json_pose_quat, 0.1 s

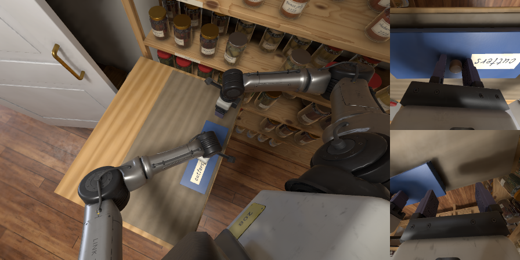R 354 -347 137, 0 0 -100, 28 -96 0, 79. L 265 -157 70, 0 0 -100, -25 97 0, 36. Base. Camera 199 -35 795, 23 -21 -95, -67 -74 0
{"right": {"position": [0.354, -0.347, 0.137], "rotation": [0.001, -0.990, -0.144, 0.001], "gripper": 0.079}, "left": {"position": [0.265, -0.157, 0.070], "rotation": [0.000, -0.125, 0.992, 0.000], "gripper": 0.036}, "base": [0.000, 0.000, 0.000]}

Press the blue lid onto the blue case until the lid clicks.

{"right": {"position": [0.354, -0.347, 0.138]}, "left": {"position": [0.265, -0.157, 0.080]}}
